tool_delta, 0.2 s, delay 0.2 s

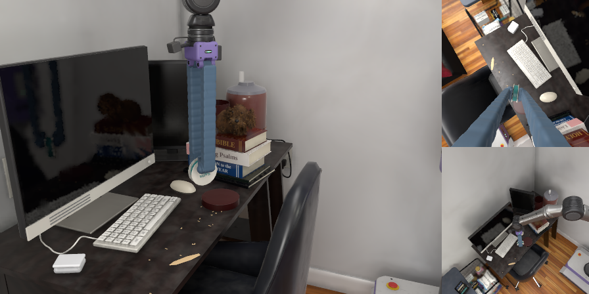R -54 375 1002, -2 100 -1, -50 0 87, 19. Camera 1270, 0 32 95, 100 1 0

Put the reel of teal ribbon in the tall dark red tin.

R447580436500498492493
